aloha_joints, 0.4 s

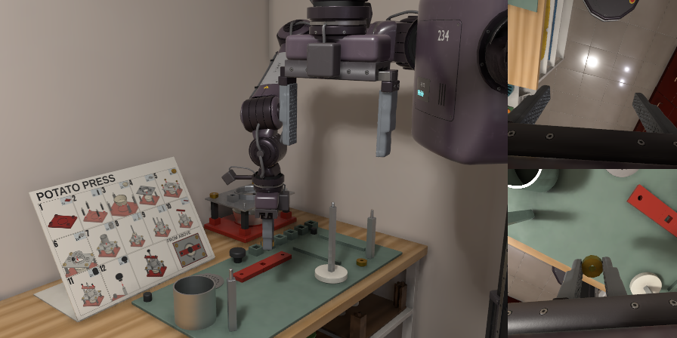R joints 92 47 -121 112 -61 -9 -16, 398 -203 153, 0 0 -100, -21 -98 0, 26. L joints 167 51 -143 123 -82 41 -165, 377 279 483, 0 0 -100, -78 62 0, 110. Torso joints 926. Base. Camera 530 888 615, -9 -96 -26, -100 10 -1
[2.917, 0.891, -2.503, 2.148, -1.425, 0.721, -2.880, 1.00, 1.612, 0.814, -2.120, 1.948, -1.070, -0.160, -0.276, 0.23, 0.926, 0.000, 0.000, 0.000]

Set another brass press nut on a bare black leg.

[2.917, 0.890, -2.502, 2.146, -1.427, 0.723, -2.882, 1.00, 1.641, 1.128, -2.157, 1.959, -1.065, -0.161, -0.827, 0.00, 0.925, 0.000, 0.000, 0.000]
